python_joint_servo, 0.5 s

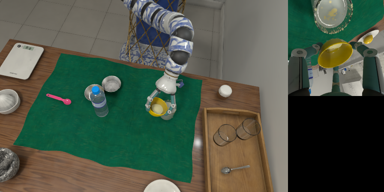R joints -8 17 -27 18 -67 -33 5, 862 144 133, 60 -19 -78, 80 26 55, 78, tips 0 -46 148, 41 23 149, -41 24 149. Torso joints 429. Camera 1280 133 986, -47 -6 -88, -20 98 5
arm.servo_j([-0.132, 0.303, -0.479, 0.307, -1.168, -0.572, 0.093])
arm.gripper.move(0.078)
arm.move_thumb(0.000, -0.046, 0.148)
arm.move_index(0.041, 0.023, 0.149)
arm.move_middle(-0.041, 0.024, 0.149)
torso.move(0.429)

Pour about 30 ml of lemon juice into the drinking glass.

arm.servo_j([-0.098, 0.291, -0.538, 0.362, -1.143, -0.617, -0.072])
arm.gripper.move(0.064)
arm.move_thumb(0.000, -0.040, 0.147)
arm.move_index(0.028, 0.017, 0.147)
arm.move_middle(-0.028, 0.017, 0.147)
